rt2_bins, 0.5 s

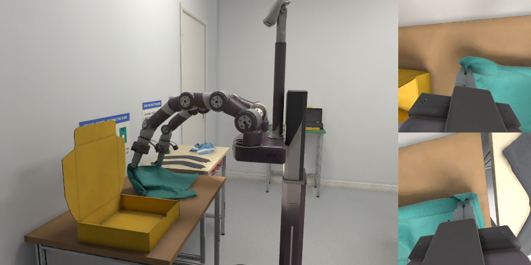R 657 -151 80, 25 0 -97, 0 -100 0, 5. L 660 162 148, 31 24 -92, -13 -95 -29, 4. Base. Camera -119 1541 580, 29 -94 -16, -96 -29 0

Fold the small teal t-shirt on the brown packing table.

0 127 130 132 128 128 128 236 126 130 134 169 125 108 255 128 128 128
